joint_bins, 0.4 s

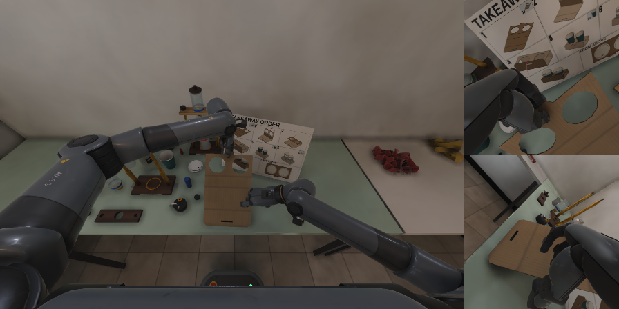R joints 3 56 -41 128 63 -42 -48, 399 -90 905, 24 16 -96, 3 98 17, 29, tips 17 15 108, 27 77 109, 6 44 75, -13 40 67. L joints 68 36 -70 89 70 -78 58, 582 14 1012, -47 0 -88, -87 14 47, 0, tips 16 -41 123, 24 -55 124, 6 -54 123, -14 -42 57. Torso joints 775. Base. Head 0 49. Camera 128 0 1527, 66 0 -75, 0 -100 0

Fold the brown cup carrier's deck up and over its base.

123 145 130 104 208 115 69 77 128 128 128 128 128 128 128 128 128 128 128 128 128 128 128 128 128 128 128 0 128 128 128 128 128 128 128 128 128 128 128 128 128 128 128 128 128 128
